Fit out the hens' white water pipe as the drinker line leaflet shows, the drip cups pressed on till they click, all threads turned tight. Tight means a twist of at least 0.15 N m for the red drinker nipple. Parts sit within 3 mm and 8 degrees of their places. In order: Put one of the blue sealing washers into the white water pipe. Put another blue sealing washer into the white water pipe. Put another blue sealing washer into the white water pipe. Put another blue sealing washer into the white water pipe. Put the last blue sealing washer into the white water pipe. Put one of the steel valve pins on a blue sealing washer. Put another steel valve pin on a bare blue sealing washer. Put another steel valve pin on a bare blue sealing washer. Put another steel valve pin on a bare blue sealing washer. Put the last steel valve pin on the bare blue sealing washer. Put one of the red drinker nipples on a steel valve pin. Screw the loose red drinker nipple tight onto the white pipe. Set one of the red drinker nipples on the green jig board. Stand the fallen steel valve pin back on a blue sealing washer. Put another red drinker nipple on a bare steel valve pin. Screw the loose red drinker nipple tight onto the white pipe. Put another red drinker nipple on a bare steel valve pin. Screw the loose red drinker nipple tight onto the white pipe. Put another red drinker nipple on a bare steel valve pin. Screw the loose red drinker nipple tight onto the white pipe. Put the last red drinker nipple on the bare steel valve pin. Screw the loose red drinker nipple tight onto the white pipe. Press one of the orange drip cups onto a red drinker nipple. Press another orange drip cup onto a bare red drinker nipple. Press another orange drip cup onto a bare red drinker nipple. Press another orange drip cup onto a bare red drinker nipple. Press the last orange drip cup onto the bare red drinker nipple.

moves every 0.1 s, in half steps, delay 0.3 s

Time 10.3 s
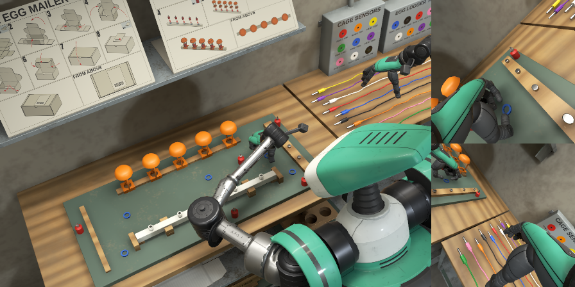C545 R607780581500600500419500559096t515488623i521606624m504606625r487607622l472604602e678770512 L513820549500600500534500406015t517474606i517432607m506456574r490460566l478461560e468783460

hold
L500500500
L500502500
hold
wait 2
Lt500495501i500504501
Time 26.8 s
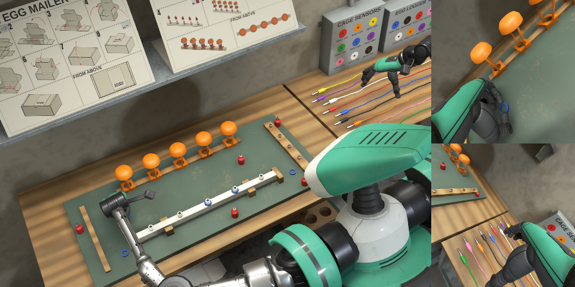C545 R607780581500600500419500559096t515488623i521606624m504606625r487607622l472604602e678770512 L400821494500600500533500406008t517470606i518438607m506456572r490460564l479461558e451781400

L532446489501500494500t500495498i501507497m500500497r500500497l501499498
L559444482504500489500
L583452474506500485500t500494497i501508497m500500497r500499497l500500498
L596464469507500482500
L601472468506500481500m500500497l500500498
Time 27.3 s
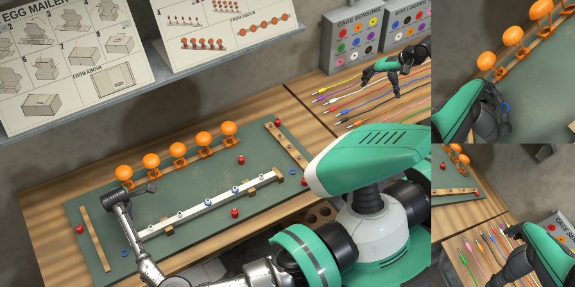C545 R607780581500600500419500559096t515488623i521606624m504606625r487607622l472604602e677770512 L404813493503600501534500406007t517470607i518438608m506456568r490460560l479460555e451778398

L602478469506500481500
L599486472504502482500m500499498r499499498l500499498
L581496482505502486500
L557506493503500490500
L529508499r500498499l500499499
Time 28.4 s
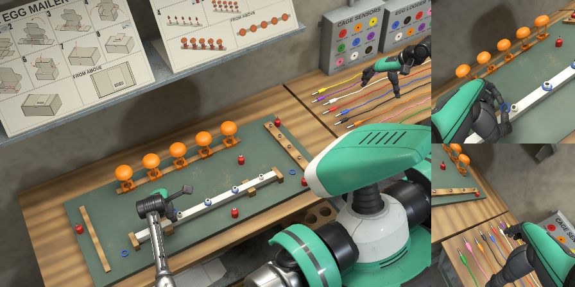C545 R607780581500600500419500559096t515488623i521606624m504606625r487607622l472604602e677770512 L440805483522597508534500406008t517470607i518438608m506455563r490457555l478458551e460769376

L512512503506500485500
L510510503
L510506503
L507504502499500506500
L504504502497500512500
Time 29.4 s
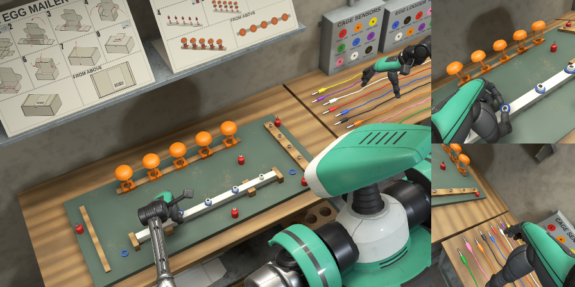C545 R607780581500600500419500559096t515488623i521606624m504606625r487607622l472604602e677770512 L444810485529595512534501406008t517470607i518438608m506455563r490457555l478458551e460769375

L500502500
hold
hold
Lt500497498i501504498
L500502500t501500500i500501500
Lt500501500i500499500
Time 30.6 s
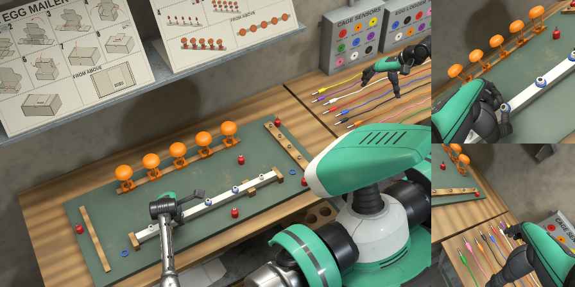C545 R607780581500600500419500559096t515488623i521606624m504606625r487607622l472604602e677770512 L444812485516599507534501406010t518472607i518437609m506455563r490457555l478458551e460769376

L426484450498492507500m500501505r500500503l500500503
L412494441496490508500r500500502l500500502e513494480
L410500439494490509500m500500502r500500502e509502486
L410504439493490510500r500500502e507500490
L412508441494490512500r500500502l501500501
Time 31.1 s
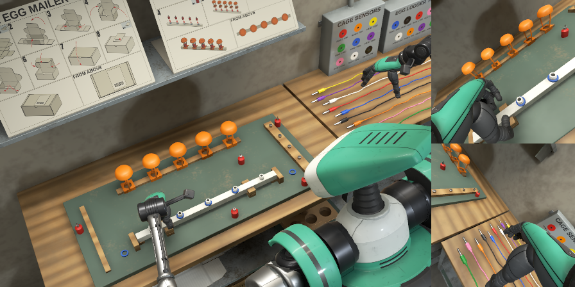C545 R607780581500600500419500559096t515488623i521606624m504606625r487607622l472604602e677770512 L434806479513599506536501407018t517477607i517430608m506456572r490459563l478460556e462768373

L416520443496490511500
L425532449494492509500
L449542465495494506500l500501501
L474542485496496505500
L492528496
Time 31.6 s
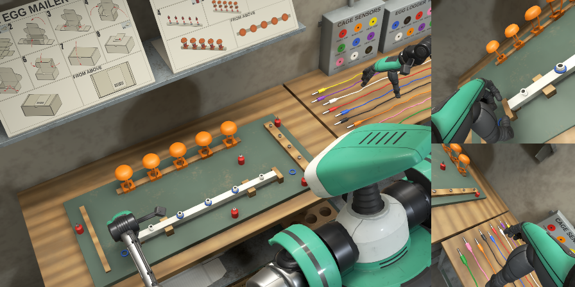C545 R607780581500600500419500559096t515488623i521606624m504606625r487607622l472604602e677770512 L410808463504600502544500410019t517477607i517430608m506456574r490459566l479460558e464767370

hold
hold
hold
L498514501t500498499i500501500
L497528502t500496499i500504499m500500499r500500499l501500499
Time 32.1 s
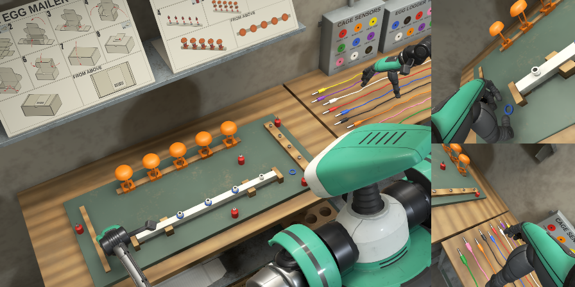C545 R607780581500600500419500559096t515488623i521606624m504606625r487607622l472604602e677770512 L403816459500600500547500412019t517477607i517430608m506456574r490459566l478461559e464767370

L498532501t500499500i500501500m500500501r500501500l501500500
L498522501t500497499i500503499m500500499r500500499l500500499
L500510500t500501500i500500501m500500501r500500501l500500501
hold
Li500499501
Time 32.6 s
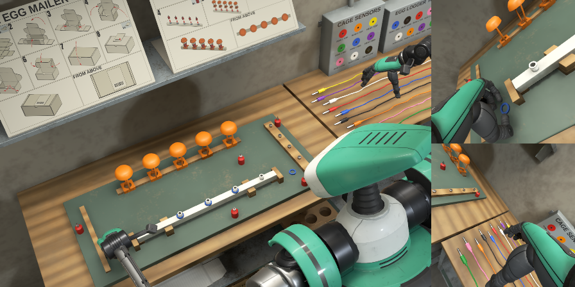C545 R607780581500600500419500559096t515488623i521606624m504606625r487607622l472604602e677770512 L403821459500600500547500412015t517474606i517432607m506456574r490460566l479461559e463767370

hold
hold
Lt501495500i501505500
hold
Li500505500
Lt500498500i500504500
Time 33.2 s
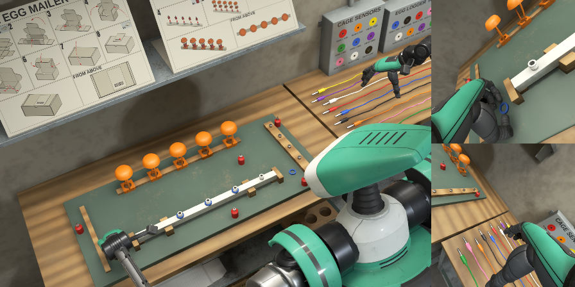C545 R607780581500600500419500559096t515488623i521606624m504606625r487607622l472604602e677770512 L403821459500600500547500412015t517475606i517432607m506456574r490460566l479461560e463767371

Li500502500
Lt500501499m500500499r500500499l500500499
Lt500499499i500503499m500500497r500500497l500500498
Ll501500497
L500496500t500497499i500504499m500500497r500500497
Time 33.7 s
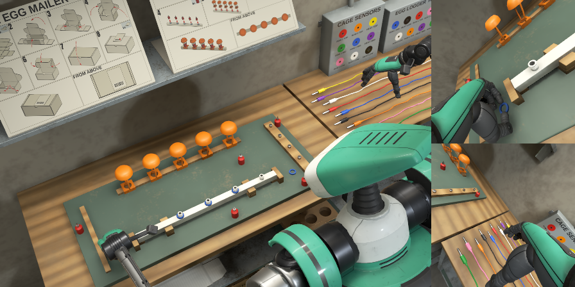C545 R607780581500600500419500559096t515488623i521606624m504606625r487607622l472604602e677770512 L403821459500600500547500412008t517470606i518437608m506456574r490460566l479461560e463767371

L500488500t500497499i501504499m500500497r500500497l501499498
L501474502502500499500t500497499i501505498m500500497l500499498
L505458504503500498500t500496498i501506497m500500497r500500497l500500498
L517446512506500491500t500495498i501507497m500500497l500500498
L533438528510500483500t500494498m500500497r500500497l500499498
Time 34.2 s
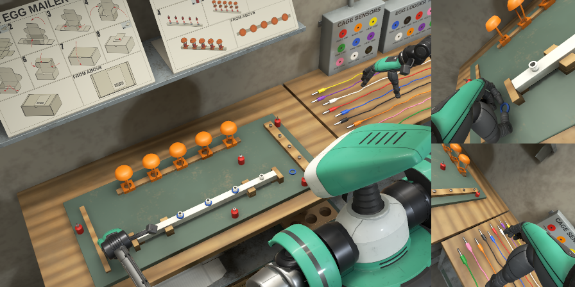C545 R607780581500600500419500559096t515488623i521606624m504606625r487607622l472604602e677770512 L403820459500600500547500412008t518470606i518438608m506456570r490460562l479460556e463767371

L547442540512500476500
L557454547514500475500t500494497i501508497m500500497r500499498l500499498
L557474543510500480500
L544496532506500488500
L525506517m500499499r500499498l500499499
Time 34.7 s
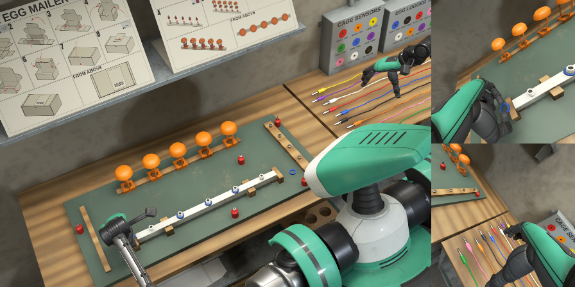C545 R607780581500600500419500559096t515488623i521606624m504606625r487607622l472604602e677770512 L411806466513599507547500412007t518470607i518438608m506456566r490460559l479459553e463767372

hold
L503500500502500499500
Lr499499499
hold
L504504502499500498500
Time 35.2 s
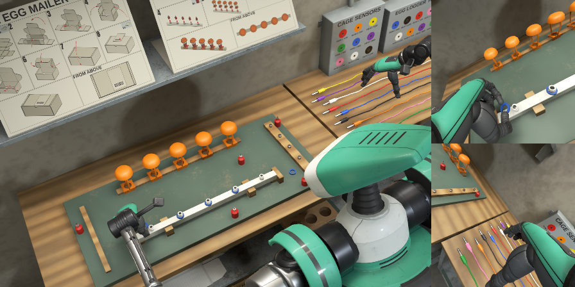C545 R607780581500600500419500559096t515488623i521606624m504606625r487607622l472604602e677770512 L419805472520597511547500412008t518470607i518438609m506455563r490458556l478458551e462768372

L509510506
L514514509497500500500
L516514511497502500500
L513510508
L508508504498500501500
L506506501496498505500
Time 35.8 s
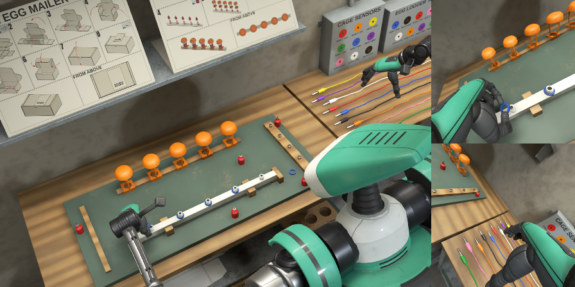C545 R607780581500600500419500559096t515488623i521606624m504606625r487607622l472604602e677770512 L421807473522597510547499412008t518470607i518438609m506455563r490458556l478458551e462768373

L504504502496500508500
L503504500492500516500
L501506502488500521500
L501510502487500522500
L501510502488500521500
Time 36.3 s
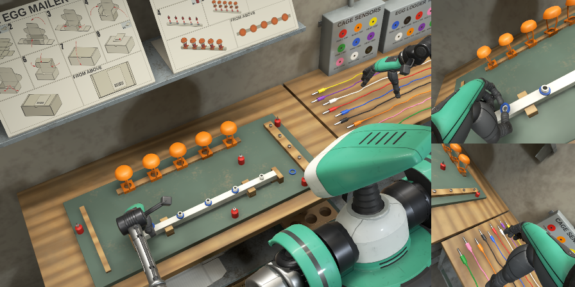C545 R607780581500600500419500559096t515488623i521606624m504606625r487607622l472604602e677770512 L423809474519598508547498412008t518470607i518438609m506455563r490458556l478458551e462768373

L503510500494500515500
hold
hold
hold
hold
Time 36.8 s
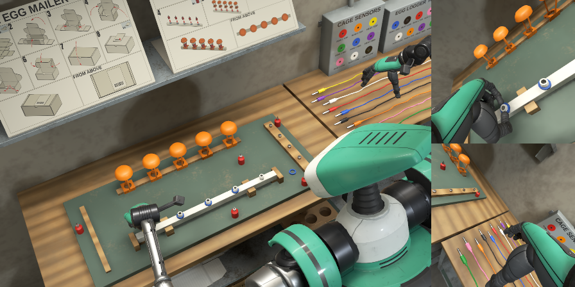C545 R607780581500600500419500559096t515488623i521606624m504606625r487607622l472604602e677770512 L423812474502600499547498412008t518470607i518439609m506455563r490458556l478458551e461768373

Ri499500500m500491500r500498500
Ri497500500m500470494r500475500l501490505
Ri495500500m501447474r501445484l504460505
Ri495500500m502449453r502441459l507438484
Rm502470457r502462446l506448457
Rr502487462l503475456
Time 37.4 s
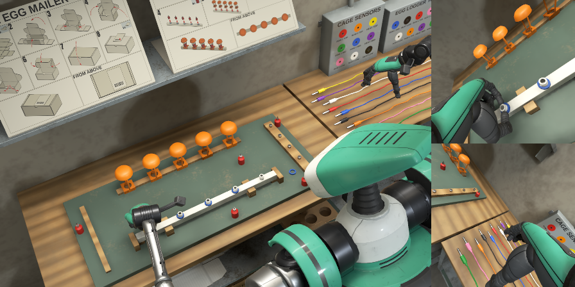C545 R607780581500600500419500559092t515488623i519606624m504585622r487591622l472598605e677770512 L423812474501600499547498412008t518470607i518439609m506455563r490458556l478458551e461768373

Rl500497475
Rr500500496l500500493
Rm500500499r500500498l501500498
R494502495500502500500t500505502i500490502l501501496 Lt500497498i501504498
R478506487500504500500t500510501i500484500 L500502500t500499500i500501500
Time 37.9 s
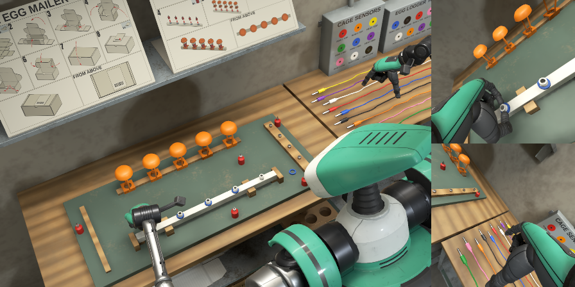C545 R607780581500600500419500559072t515488623i515605624m506544575r490540567l478538563e677770512 L423812474501600499547498412008t518470607i518439609m506455563r490458556l478458551e461768373

R457514472500510500500t500511501i500484497 Lt500501500i500499500
R435522459500516500500t500511500i500488490 L499500498t500502500i500498500
R422528448500522500500t500510496i501489484 L499494498t500503500i500497500
R414532444500524500500t500512489i501489487 L500490500t499506500i499493500m500501504r500500503l501502502
R414532444500526500500t500512483i501490492 L504476505t499506500i499492499m500502507r500501504l500501503
R414534444498528501500t500509486i501491498 L510454510500504500500t499504499i499494499m500502507r500502507l501502505
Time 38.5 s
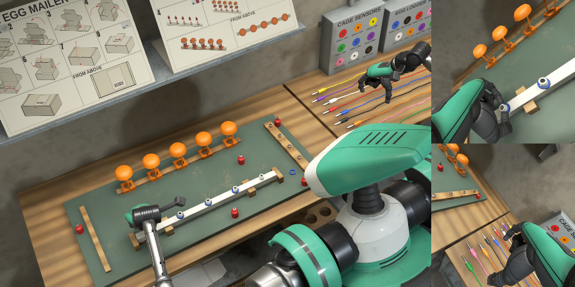C545 R599783576500600500423500564050t515500624i515586621m506544574r490540566l479539559e677770513 L423812474502600499547498412009t518471607i518438609m506455563r490458556l478458551e461768373

R414532444498528501500t501510492i501495500e461492549 L519432523500514500500t500501499i500498499m500500506l500500504
R414534444498530501500t501510497i500496500e449486555 L532416536500530500500m500499504r500500504l500500502
R414532444500530500500t500506499i501494498m500500499r500500499 L540410547501544502500m500499503r500500502l500500502
R415536446499530498500t500498500i500499500m500499500r500501500 L544410552503550500500r500500502
R415536446500530500500t501500500r500500501 L540418547503546500500m500500501r500500502e471510571
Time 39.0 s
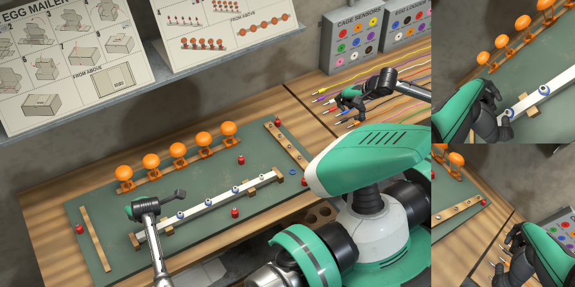C545 R577792562500600500440500580025t516517607i517570608m506544574r490540566l479539559e671769521 L424803476501600499543498410019t517477606i517429608m506457571r490460562l478460556e460769375

R415536446498530501500t501502500m500500501r500500501 L532438536502534499500r500500502l501500501
R416538443498528501500t500507498i501494497m500500499r500500499 L522458523500520500500
R415540446500528500500t501515495i503485493m500500497r500500497l500500497e376494544
R416542448500526500500t500501500i500501500m500501500r499500500l500499500e372498532 Ll500501501
R419544448500524500500m500500501r500500501l500500501e375500520
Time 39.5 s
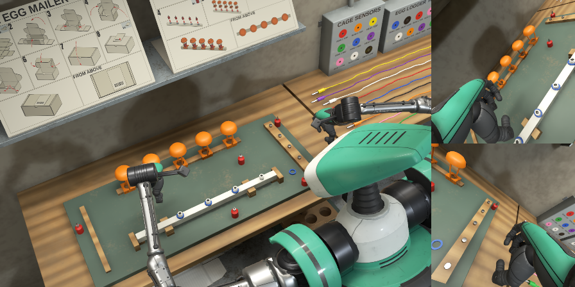C545 R555800547500600500464500593018t517523607i517568608m506543574r490540566l479539559e649766537 L434782488500600500508500400019t517477606i517430607m506457574r490459566l478460558e453772391

R434546454500520500500e396494507 L500498500
R457544469500514500500m500500501l500500501e434490502
R479532485e467496499
R492518496498502501500
hold
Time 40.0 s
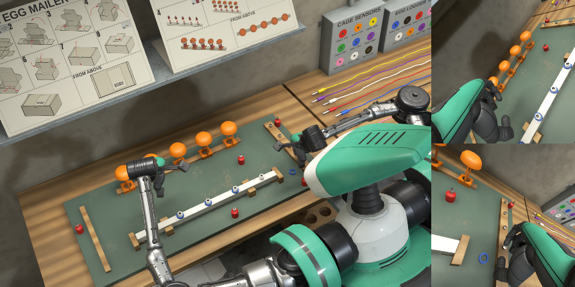C545 R535812534501600500485500599014t517527606i517567607m506543574r490540566l479539559e617765544 L435780489500600500504500400019t517477606i517430607m506457574r490460566l478461559e452773394

hold
R502498499
hold
R502500499
R501510494
R503522488
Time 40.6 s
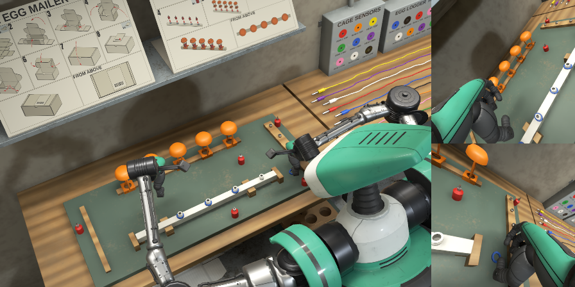C545 R532816532500600500488500599015t517526606i517568607m506544574r490540566l479539560e613765544 L435780489500600500504500400019t517477606i517430607m506457574r490460566l478461559e452773394

R502526489
R502522496
R500512500
hold
hold
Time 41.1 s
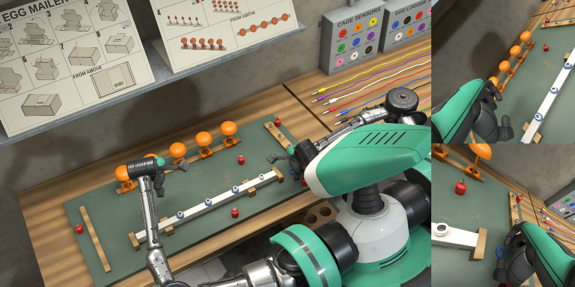C545 R532820530500600500488500599015t517526606i517568607m506544574r490540566l479539560e612767544 L435780489500600500504500400019t517477606i517430607m506457574r490460566l478461559e452773394

hold
R502502499
hold
Ri500500501
R500502500
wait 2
Rt500502500i500498501
Rt500505500i500496501
hold
Ri500496500
Rt500502500i500496500
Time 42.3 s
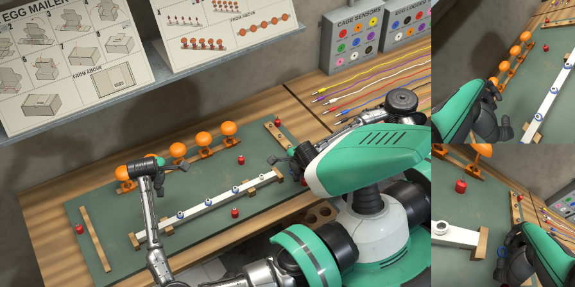C545 R532822530500600500488500599014t517526606i517568607m506544574r490540566l479539560e612768544 L435780489500600500504500400019t517477606i517430607m506457574r490460566l478461559e452773394

Rt500498500i500500501
Rt500499499i500498499m500500499r500500499l500500499
Rt501501499i501497499m500500497r500500497l501500498
R502502499t501503499i501496499l501500497
R502494499m500500497r500500497
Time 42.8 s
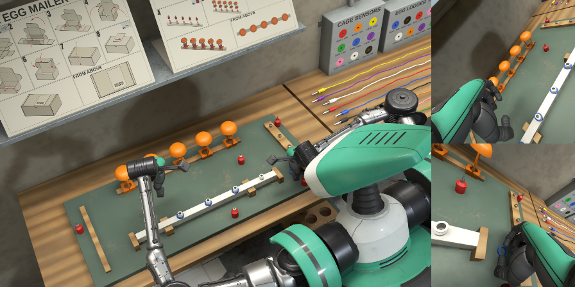C545 R532822530500600500488500599009t517530606i518564607m506544574r490540566l479539560e612768544 L435780489500600500504500400019t517477606i517430607m506457574r490460566l478461559e452773394

R499484498m500500497r500500497l500500498
R492468496500496503500t500504499i500496499m500500497l500501498
R480454490500490507500i500495499m500500497r500501498l500501498
R460444483498478514500t500505498i501494498m500500497r500501498l500501498e502478499
R441442474494466522500t500506497i501493497m500500497r500501497l500501498e500480497
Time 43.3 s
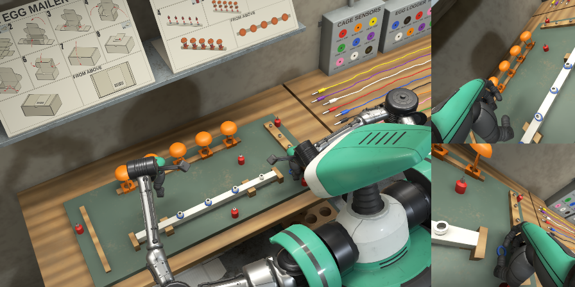C545 R532821530500600500488500599008t518530606i518562607m506544570r490540562l479539557e612767544 L435780489500600500504500400019t517477606i517430607m506457574r490460566l478461559e452773394

R430448470492462526500t500507497m500500497l500501498
R429458468492464526500r499501498l500501498
R440478472494472519500m500501498r499501498l500501498
R456496481496484511500
R477504489
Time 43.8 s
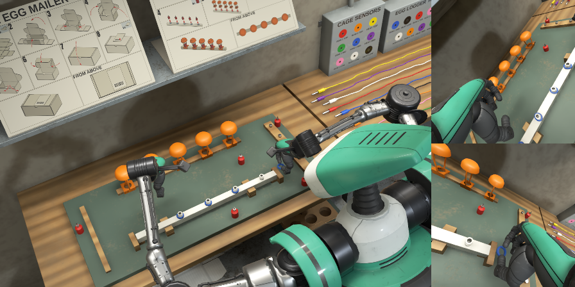C545 R521808525487599495467500594007t518530607i518562608m506544566r490541558l479541553e612763543 L435780489500600500504500400019t517477606i517430607m506457574r490460566l478461559e452773394

R493502498500498503500
Rm500500499r500501499
hold
R499500498
R494506495498500504500
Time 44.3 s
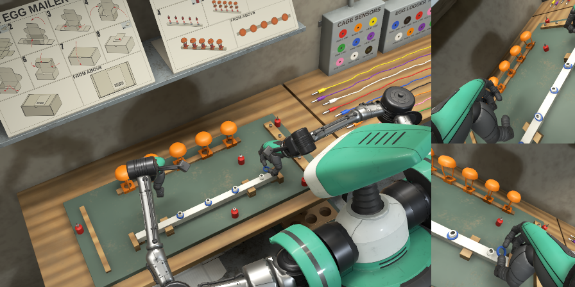C545 R511805521479597489454500589008t517531607i518562608m506545564r490542557l478542551e609765543 L435780489500600500504500400019t517477606i517430607m506457574r490460566l478461559e452773395

R487512490496500505500
R484516489496500505500
R484514489
R490512493
R495506496502500499500e490494497
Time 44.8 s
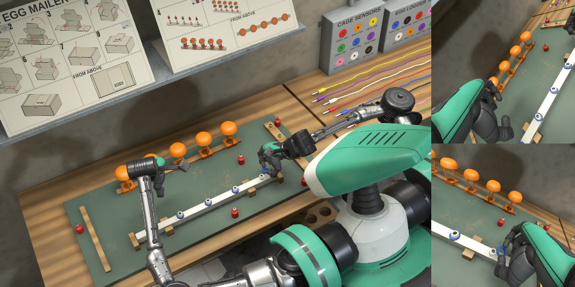C545 R509807520477597488454500589008t517531607i518562608m506545563r490543556l478542551e608766543 L435780489500600500504500400019t517477606i517430607m506457574r490460566l478461559e452773395

R496504498504500495500
R496502498506500488500
R498508497509500481500
R498508497512500476500
R499510498511500477500
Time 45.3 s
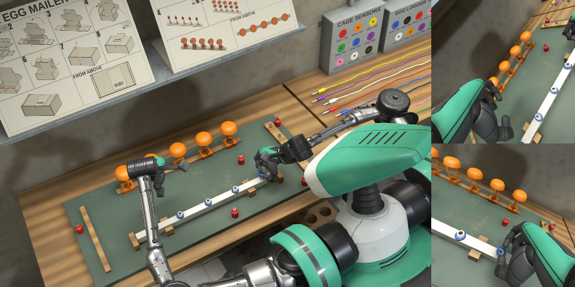C545 R507809518477597489454500589008t517531607i518562608m506545563r490543556l478542551e605767543 L435780489500600500504500400019t517477606i517430607m506457574r490460566l478461559e452773394

R499510498509500481500
R500508500506500488500
hold
hold
hold
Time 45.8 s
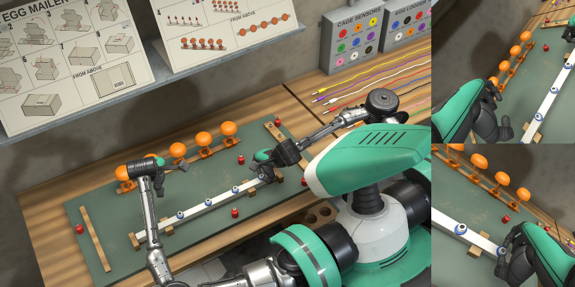C545 R507812518495600497454501589008t517531607i518562608m506545563r490543556l478542551e596764540 L435780489500600500504500400019t517477606i517430607m506457574r490460566l478461559e452773394

R500500500t500504498i501496498
R499502498t500500499i500499500
Rt500499500i500501500
R502496499t500498500i500502500
R502492499t500497500i500503500
R504486502t499494500i499507500m500499504r500498502l500499501
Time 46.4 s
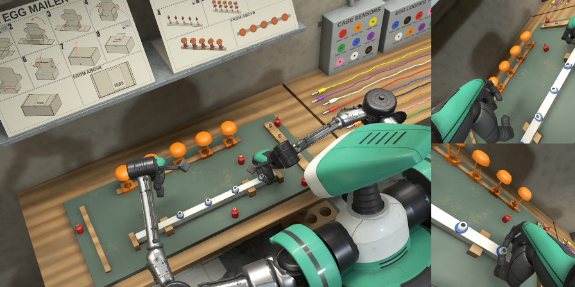C545 R507813518497600498454500589008t517530607i518562608m506545563r490543556l478542551e595763540 L435780489500600500504500400019t517477606i517430607m506457574r490460566l478461559e452773394

R516476511500498500500m500499506r500498506l501498505
R532470526500494500500i499505500m500500506r500500505l500499503e548486511
R558480544500486500500m500500506r500500503l500499502e582494516
R577494560502478499500m500500505r500500502l501498503e616508519
R587504567502472499500m500500504r500500502e633518511
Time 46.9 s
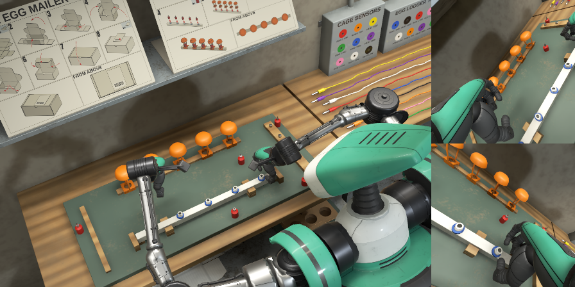C545 R509809519497600498453500588017t517524607i517569608m506544567r490541560l478540554e596763540 L435780489500600500504500400019t517477606i517430607m506457574r490460566l478461559e452773394

R587510567503468498500r500500502e636518499
R586514566503470498500r500500502l500500502e632522487
R581516562503472498500m500500501r500500502e619522476
R563520548502480499500r500500502e589518476
R541522532502488499500l500501501
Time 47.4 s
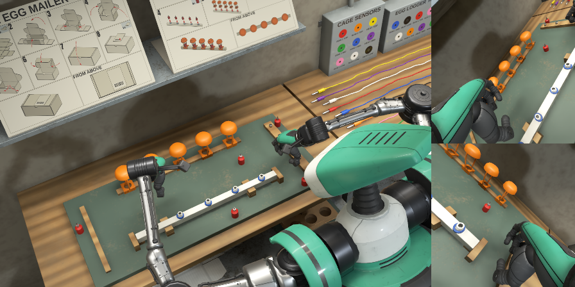C545 R529809535499600499435500576019t516524607i517571608m506544573r490541563l479538558e625764543 L435780489500600500504500400019t517477606i517430607m506457574r490460566l478461559e452773395

R518516514499494498500r500499501
hold
R500500500500500500500
hold
hold
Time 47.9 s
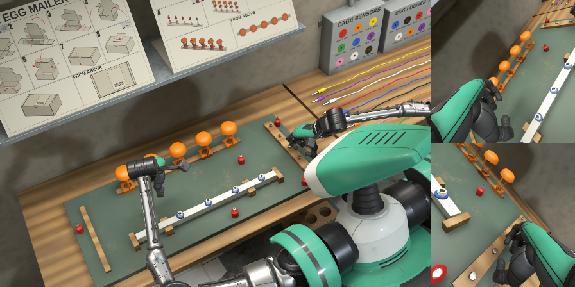C545 R540813544500600500425500567019t516524607i517571608m506544574r490540566l478539560e645769539 L435780489500600500504500400019t517477606i517430607m506457574r490460566l478461559e452773394

R500498500t501503500i501497500
Rt501505500i501495500
Ri501495500
Ri500496500
Ri500497500
Rt500501500
